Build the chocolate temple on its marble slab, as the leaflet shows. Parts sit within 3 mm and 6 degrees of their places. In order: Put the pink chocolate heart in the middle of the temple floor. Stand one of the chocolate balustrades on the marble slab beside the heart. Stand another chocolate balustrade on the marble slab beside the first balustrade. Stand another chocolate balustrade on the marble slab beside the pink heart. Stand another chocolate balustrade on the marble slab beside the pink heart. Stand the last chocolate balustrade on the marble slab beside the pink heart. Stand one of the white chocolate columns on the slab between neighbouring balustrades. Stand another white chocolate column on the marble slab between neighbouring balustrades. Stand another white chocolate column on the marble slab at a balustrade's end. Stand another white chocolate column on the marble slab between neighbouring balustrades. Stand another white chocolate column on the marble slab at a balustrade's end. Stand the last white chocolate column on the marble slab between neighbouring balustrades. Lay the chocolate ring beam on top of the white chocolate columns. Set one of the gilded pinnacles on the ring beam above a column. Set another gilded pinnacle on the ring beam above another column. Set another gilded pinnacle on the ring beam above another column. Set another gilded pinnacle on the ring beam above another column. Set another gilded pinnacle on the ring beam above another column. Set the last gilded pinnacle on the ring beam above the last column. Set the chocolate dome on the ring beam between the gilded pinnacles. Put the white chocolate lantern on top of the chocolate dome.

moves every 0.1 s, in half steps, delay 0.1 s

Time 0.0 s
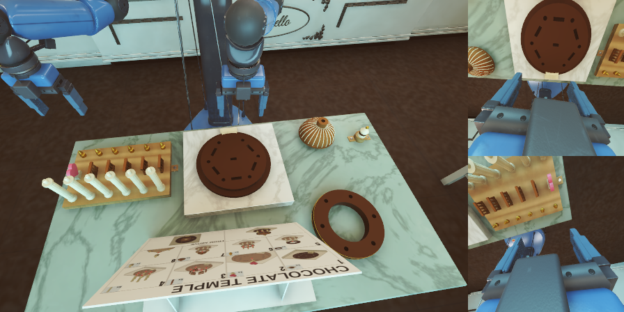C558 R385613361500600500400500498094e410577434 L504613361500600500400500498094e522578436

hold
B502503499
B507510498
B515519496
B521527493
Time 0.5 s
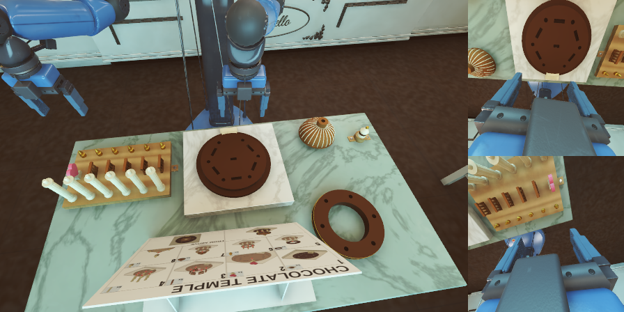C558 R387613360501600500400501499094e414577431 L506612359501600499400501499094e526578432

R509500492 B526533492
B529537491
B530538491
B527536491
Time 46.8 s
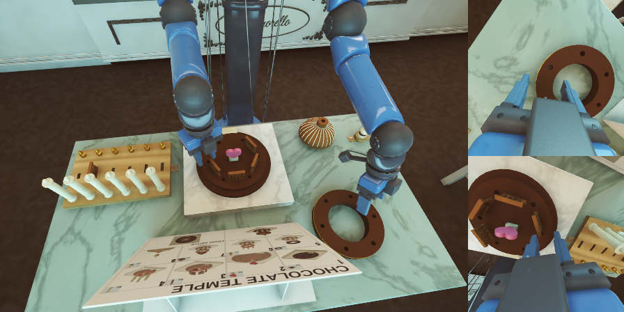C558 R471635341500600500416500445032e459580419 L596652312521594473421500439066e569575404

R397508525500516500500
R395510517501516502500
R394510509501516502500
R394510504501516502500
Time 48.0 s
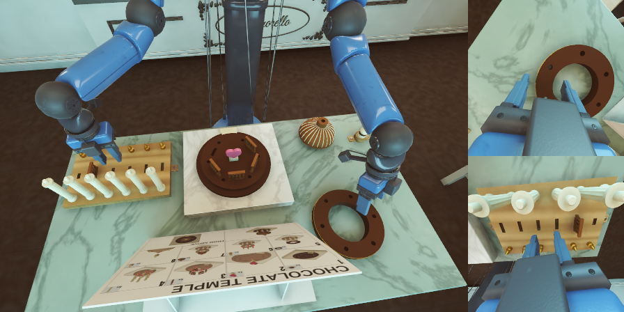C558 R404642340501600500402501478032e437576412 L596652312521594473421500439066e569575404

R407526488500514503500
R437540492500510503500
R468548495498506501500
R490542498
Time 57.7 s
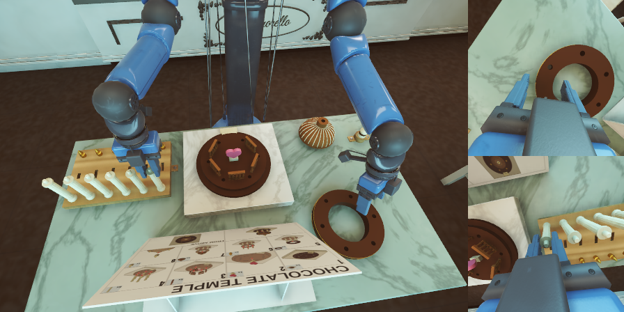C558 R444633326501599486401500487024e450579414 L596652312521594473421500439066e569575404

R504458502
R511434504
R530422509
R555420517
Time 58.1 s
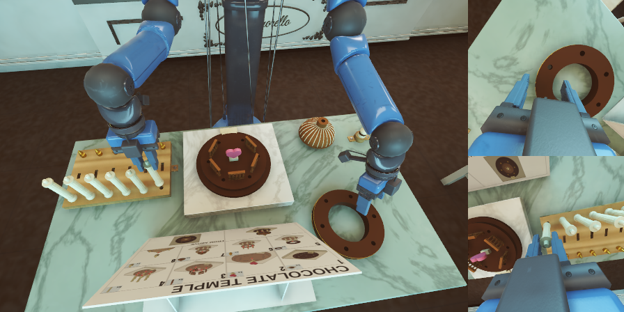C558 R448619327501599486401499487023e451578413 L595652312521594473421500439066e569575404

R576430523
R591446526
R599464530
R603476531
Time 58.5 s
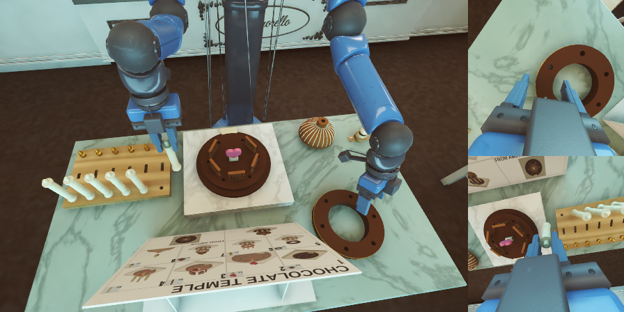C558 R468608333501599486401499487023e457579415 L596652312521594473421500439066e569575404

R605482533
R608486533
R606488532
R606486532
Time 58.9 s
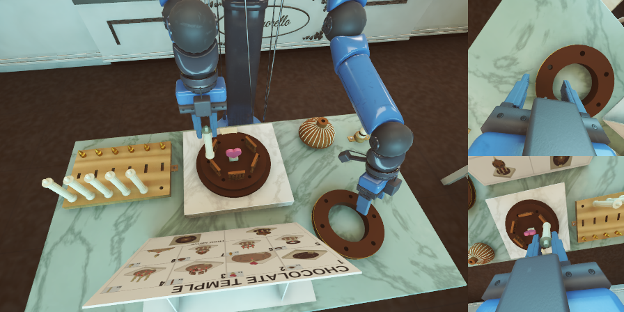C558 R492605341501599486401499487023e464579417 L596652312521594473421500439066e569575404

R606490532
R606498532
R597512529
R579532523
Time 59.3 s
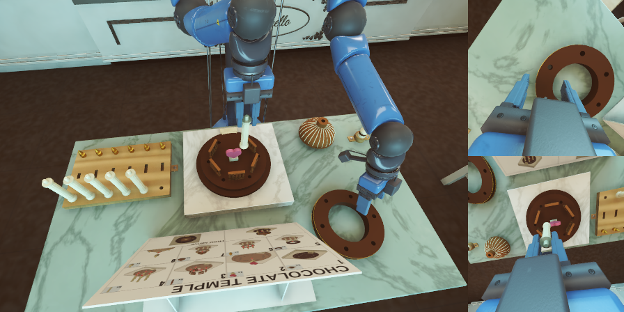C558 R513606347501599486401499487023e472578418 L596652312521594473421500439066e569575404

R551544515
R522540508
R503526503
R497512500
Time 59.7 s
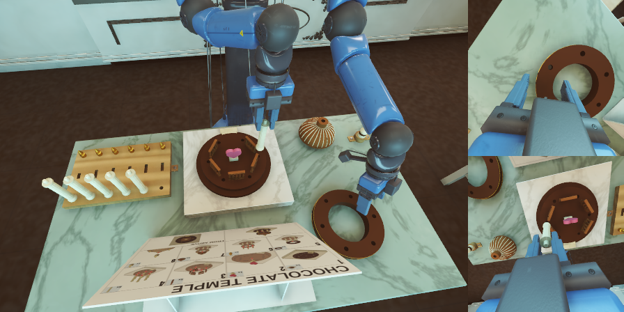C558 R518613349501599486401499487023e474578420 L596652312521594473421500439066e569575404

hold
hold
hold
hold
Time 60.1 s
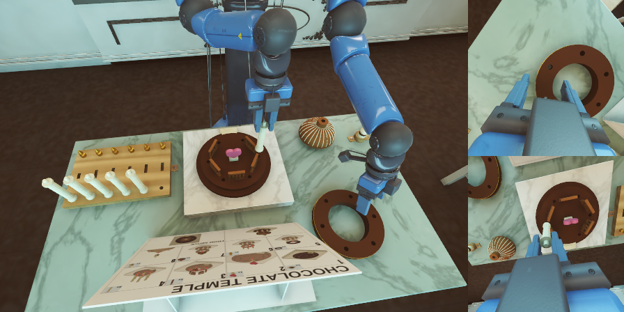C558 R518614349501599486401500487023e474578420 L596652312521594473421500439066e569575404

R500508500
R500520500
R500530503
R500534503
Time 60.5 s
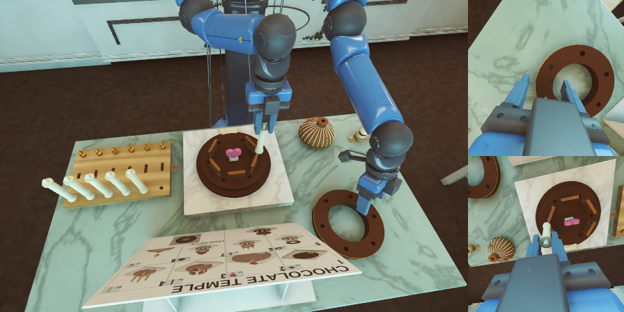C558 R518619349501599487401500487023e473579421 L596652312521594473421500439066e569575404

R500530500
R500522500
R498516501
R498514501
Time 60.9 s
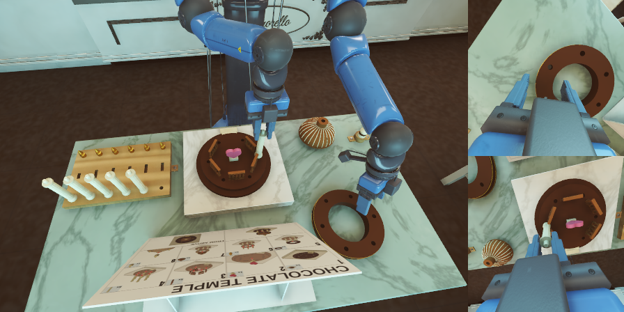C558 R518624349501599486401500487023e472579422 L596652312521594473421500439066e569575404

hold
R500502500
hold
hold
R500500500500500500519
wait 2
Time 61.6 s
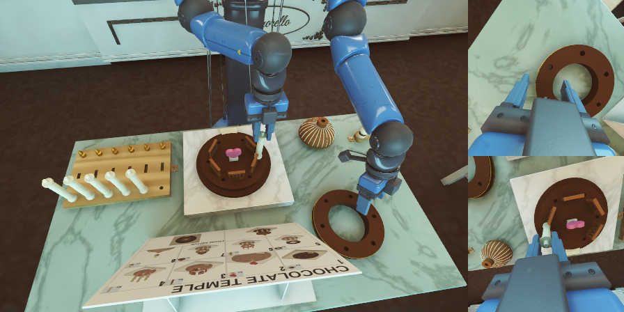C558 R518624349502599486401500487023e472579422 L596652312521594473421500439066e569575404

hold
hold
hold
hold
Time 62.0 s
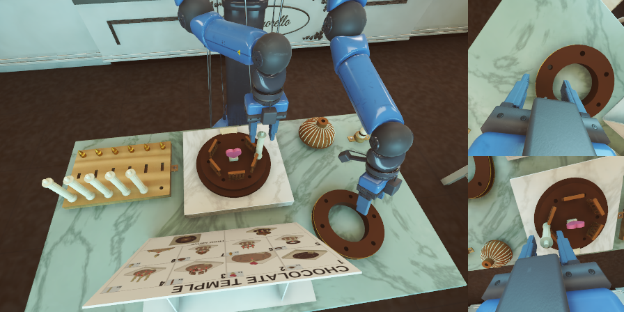C558 R518624349502599486401500487042e472579422 L596652312521594473421500439066e569575404

hold
R500486500
R497468500
R486452496
R468444493
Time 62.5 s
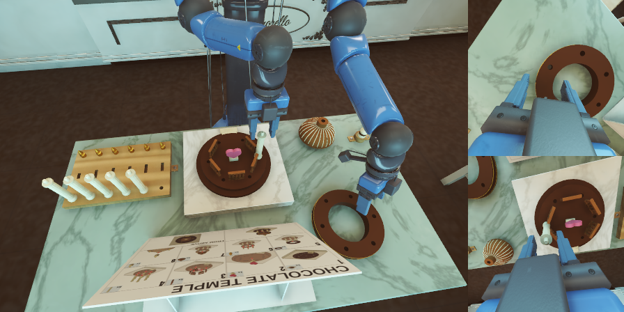C558 R516616348502599486401500487042e472579421 L596652312521594473421500439066e569575404

R438458484
R410480476
R395498473
R393508471500500500500
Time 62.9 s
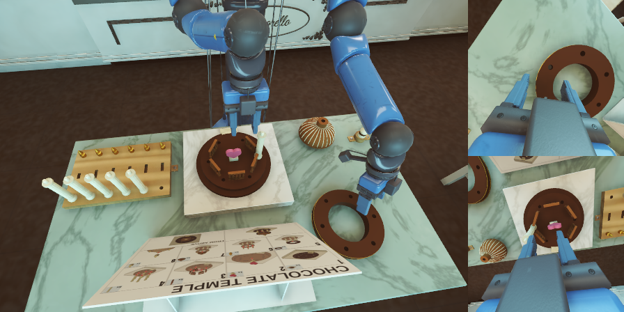C558 R499612344502599487401500487042e466580420 L596652312521594473421500439066e569575404

R393514471
R395516473
R396516471
R396516471
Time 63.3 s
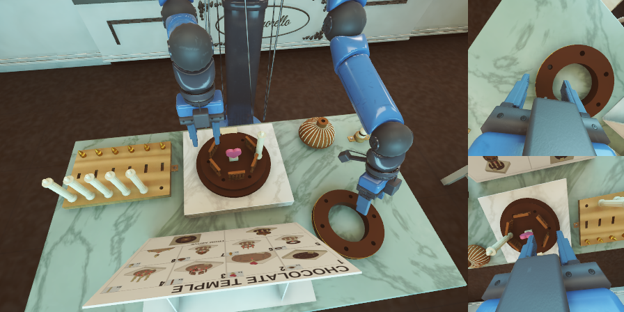C558 R476616337502599487401501487042e459581420 L596652312521594473421500439066e569575404

R393516471
R393516471
R393516471
R393516471
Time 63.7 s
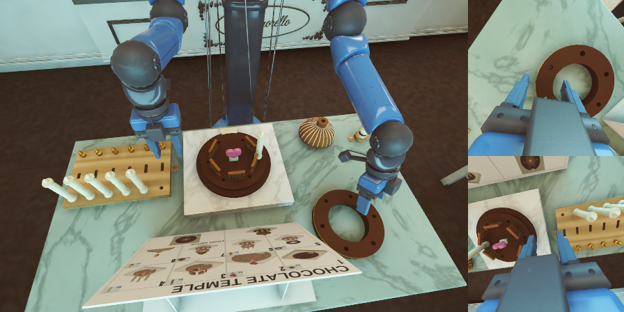C558 R452620330502599487401501487042e453580416 L596652312521594473421500439066e569575404

R398522473
R406532474
R432542481
R460550489
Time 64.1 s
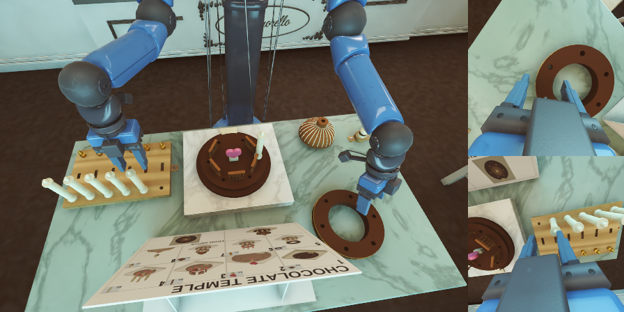C558 R432628325502599487401501487042e446577411 L595652312521594473421500439066e569575404

R483546496
R497534500
R501518502
hold
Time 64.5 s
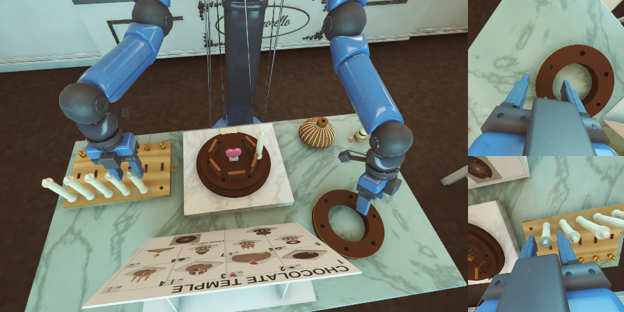C558 R430634324502599486401500487042e445577411 L596652312521594473421500439066e569575404

hold
hold
hold
R500500500500500500476
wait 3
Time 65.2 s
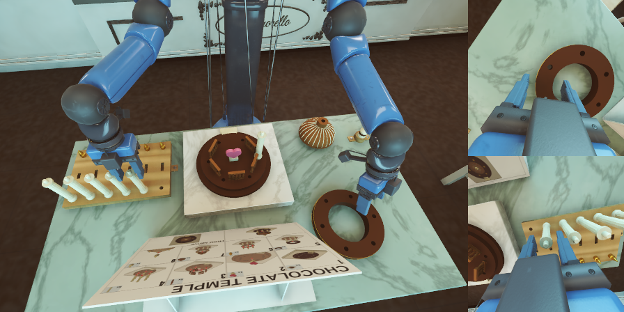C558 R431635324502599486401500487042e445577411 L596652312521594473421500439066e569575404

hold
hold
hold
hold
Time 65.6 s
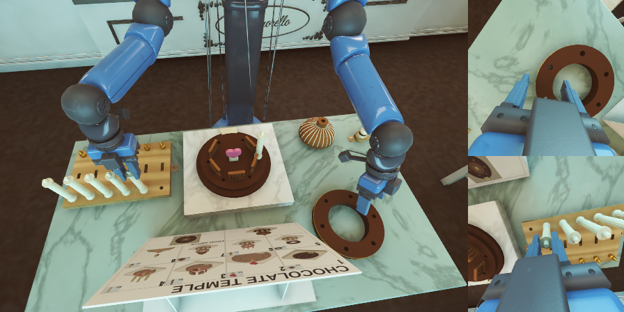C558 R431635324502599486401500487024e445577411 L596652312521594473421500439066e569575404

R501492502
R501480502
R508462501
R523442502
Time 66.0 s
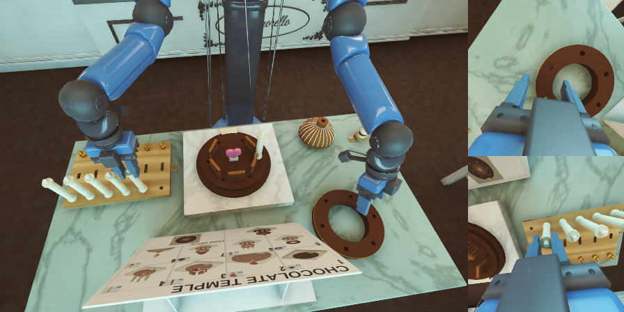C558 R432628324502599486401500487023e446577411 L595652312521594473421500439066e569575404

R547434503
R575442506
R596454507
R603464506
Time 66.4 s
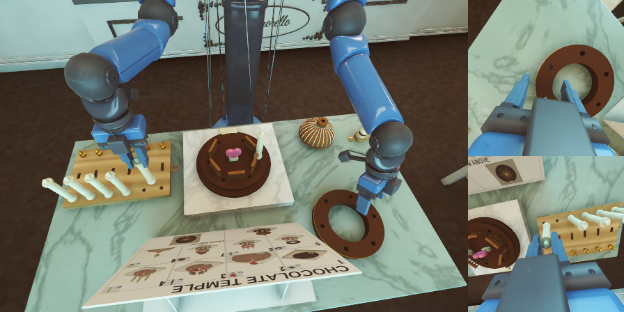C558 R446618326501599486401500487023e451578411 L595652312521594473421500439066e569575404

R604470507
R604474507
R604476507
R607474508
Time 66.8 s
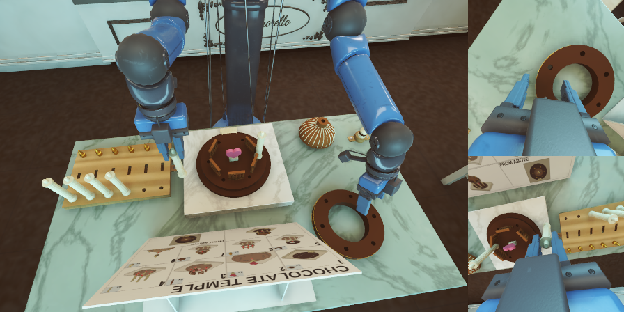C558 R472611328501599486401500487023e458577411 L596652312521594473421500439066e569575404

R607474508
R606474509
R606478509
R607486508
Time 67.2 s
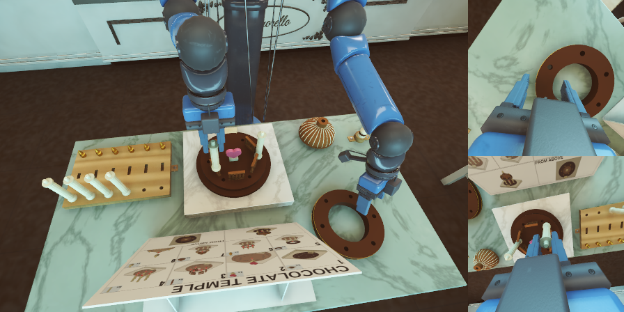C558 R493606329501599486401500487023e467575409 L596652312521594473421500439066e569575404

R596502507
R578524506
R549536503
R520534502
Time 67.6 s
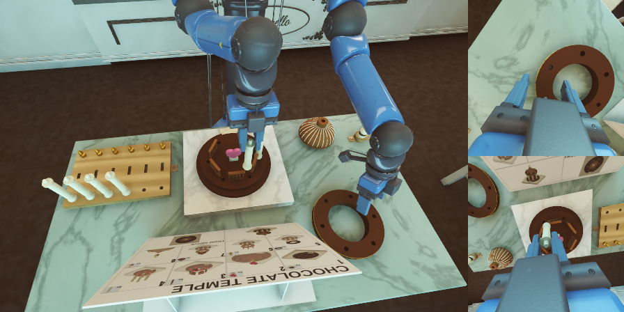C558 R510610331501599487401500487023e474573407 L596652312521594473421500439066e569575404

R503524500
R498512501
hold
hold
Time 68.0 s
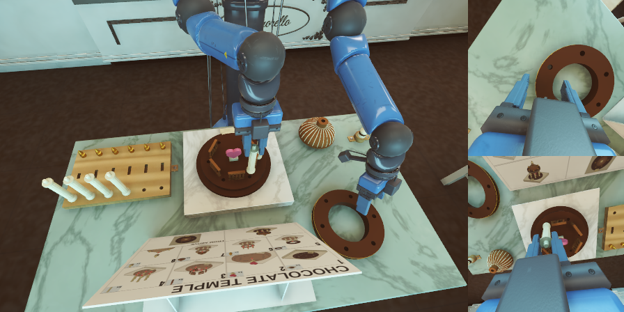C558 R511614331502599486401500487023e474573408 L595652312521594473421500439066e569575404

hold
hold
R498510501
R498520501
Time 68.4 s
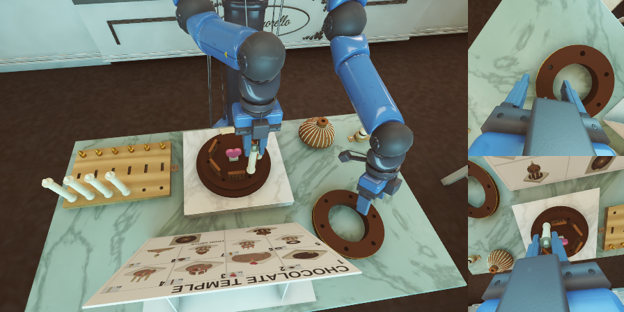C558 R511615331502599486401500487023e474573408 L596652312521594473421500439066e569575404

R498530501
R500534500
R500528500
R501522502
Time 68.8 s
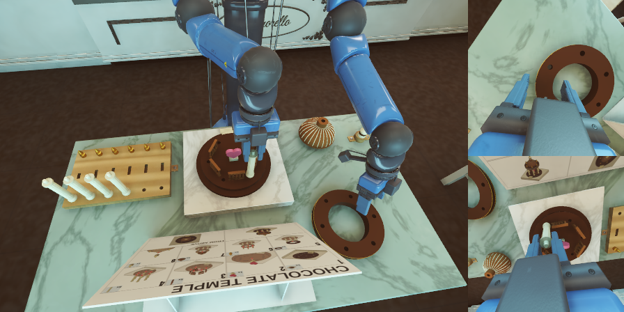C558 R511622331502599486401500487023e474574409 L596652312521594473421500439066e569575404

R501516502
R498512501
R500506500
R500502500
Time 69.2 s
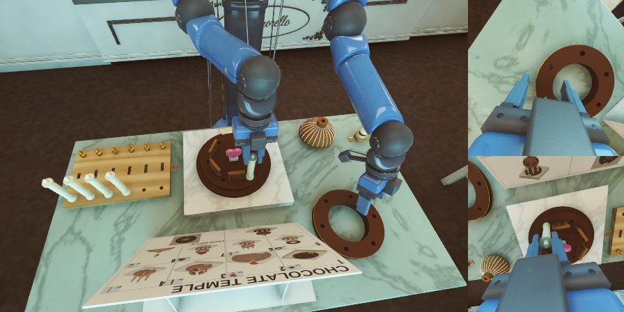C558 R511624331502599486401500487023e473574410 L596652312521594473421500439066e569575404

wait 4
R498502501
hold
hold
R498502501500500500519
hold
hold
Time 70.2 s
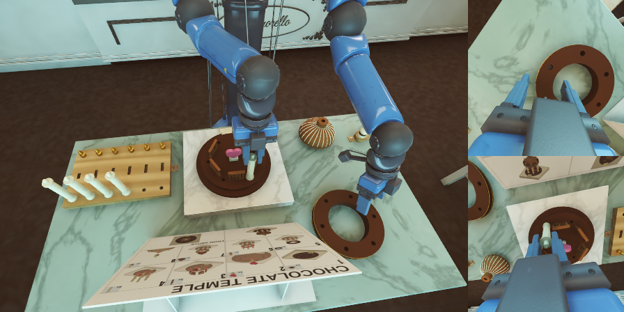C558 R511624331502599486401500487023e473574410 L596652312521594473421500439066e569575404

hold
hold
hold
hold
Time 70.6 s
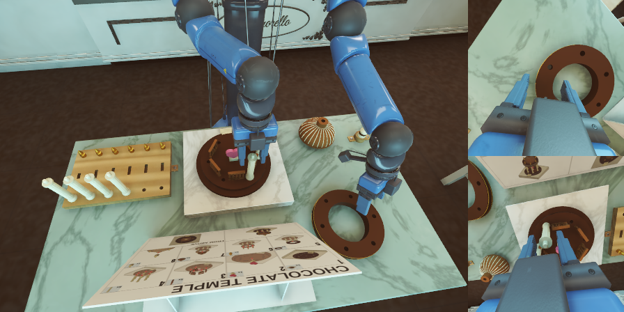C558 R511625331502599486401500487042e473574410 L596652312521594473421500439066e569575404

hold
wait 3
R501486502
R498472501
R490456498
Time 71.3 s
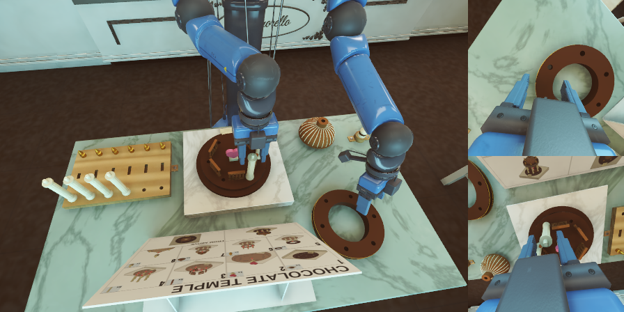C558 R510621331502599486401500487042e473574410 L596652312521594473421500439066e569575404

R475446498
R446454498498500501500
R418474495
R403492492497500500500
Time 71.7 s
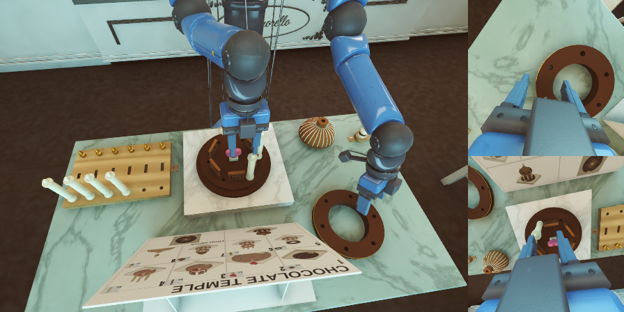C558 R497612330502599485401500487042e469575410 L596652312521594473421500439066e569575404

R397504491
R396512493497500500500
R397514491496500501500
R400514492496500501500
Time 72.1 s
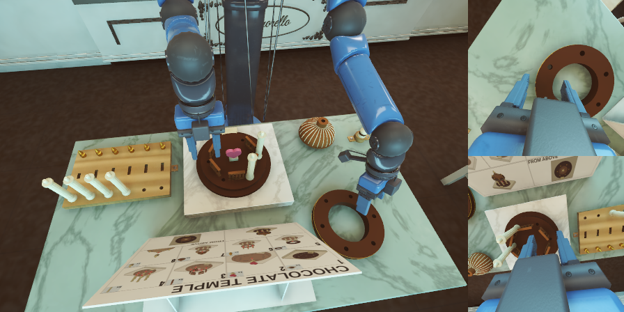C558 R474615327503598482401500487042e460578414 L595652312521594473421500439066e569575404

R400514492497500500500
R397514491497500500500
R397516491496500501500
R398516493
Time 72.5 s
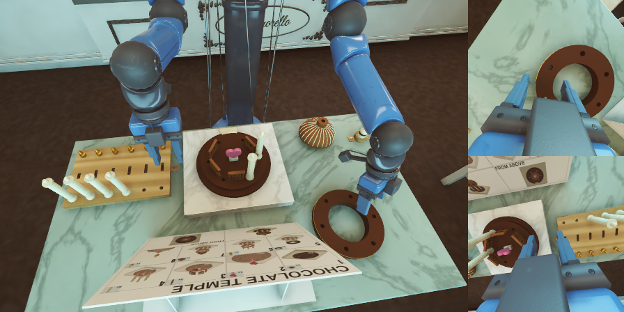C558 R454618326503598480401500486042e453579415 L596652312521594473421500439066e569575404

R398514493497500500500
R400514492496500501500
R400516492496500501500
R403522492
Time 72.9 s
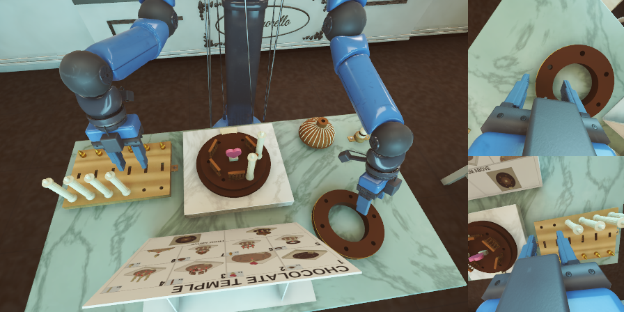C558 R432621324504597478401500486042e446578414 L596652312521594473421500439066e569575404

R411532493497502500500
R441542494
R469548497498500501500
R490542500
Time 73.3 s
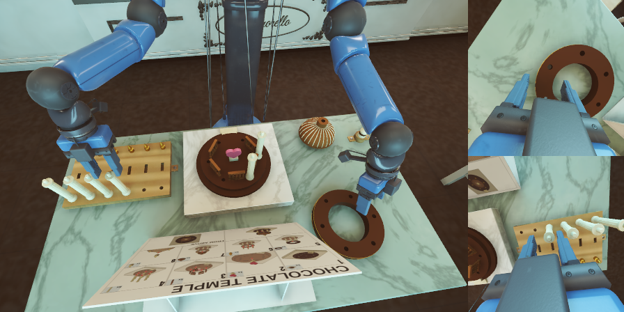C558 R417632322504597477401501486042e441577412 L595652312521594473421500439066e569575404

R498530501
R501516502
hold
hold
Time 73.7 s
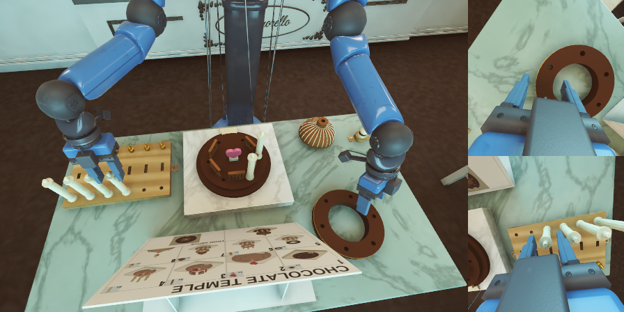C558 R418635322503597476401500486042e441577412 L596652312521594473421500439066e569575404

hold
hold
R501500502500500500494
R501498502498500501476
hold
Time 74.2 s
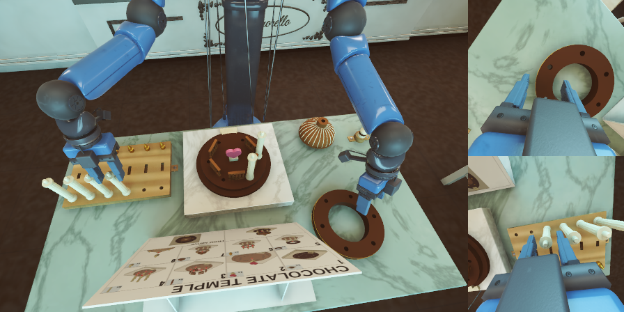C558 R418635322503597476401500486042e441577412 L596652312521594473421500439066e569575404

hold
hold
hold
hold
R500498500
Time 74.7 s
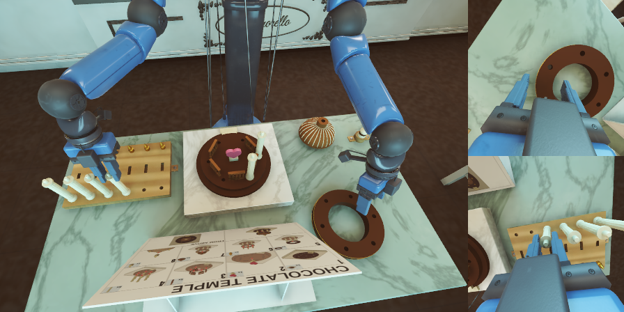C558 R418635322503597476401500486023e441577413 L596652312521594473421500439066e569575404

R500488500
R501472502
R508450504
R520434509
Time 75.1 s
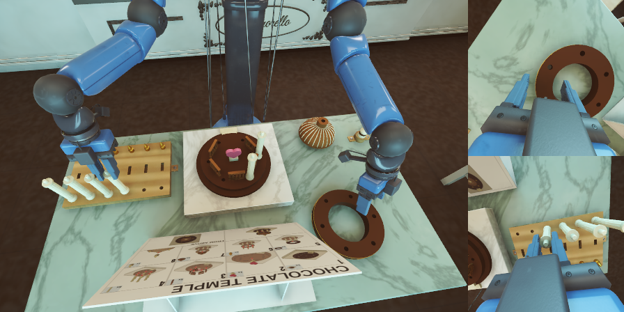C558 R419627323503597476401499487023e441577413 L595652312521594473421500439066e569575404

R543430521
R565436532502500499500
R583452538
R591466542
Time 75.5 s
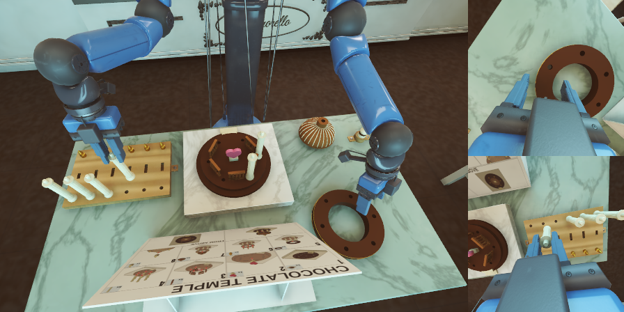C558 R431615329503597476401500487023e446580418 L596652312521594473421500439066e569575404

R592476543
R595482543
R596486545
R595486543
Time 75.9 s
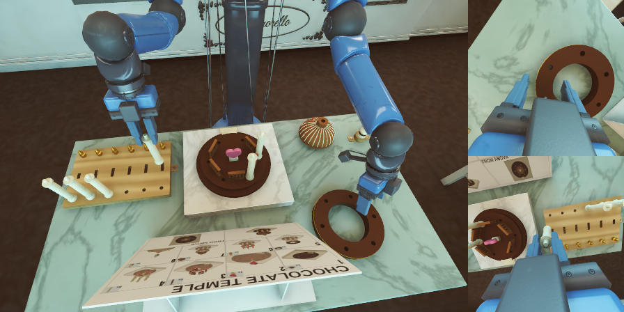C558 R454610340503597476401499487023e453583427 L596652312521594473421500439066e569575404

R595486543
R596486545
R596486545
R596486545
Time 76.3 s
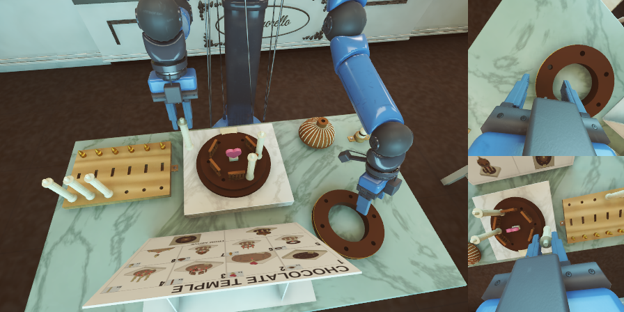C558 R475607350503597476401499487023e457584433 L596652312521594473421500439066e569575404

R595486543
R595486543
R595494543
R592504543
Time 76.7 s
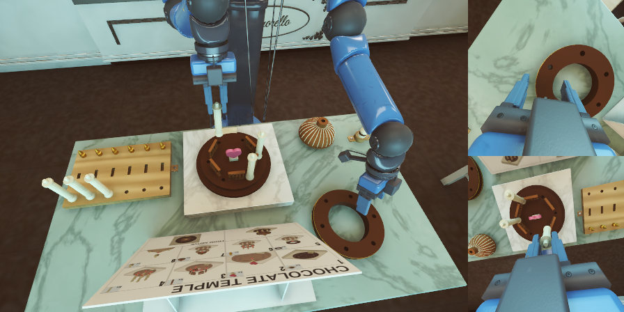C558 R493605358503597476401499487023e460585436 L596652312521594473421500439066e569575404

R577524537
R556540527
R530542514
R511532504
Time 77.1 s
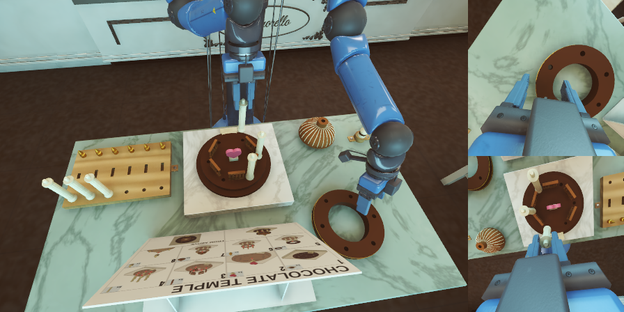C558 R506613364503597476401500487023e461585438 L596652312521594473421500439066e569575404

R502518499
hold
hold
hold
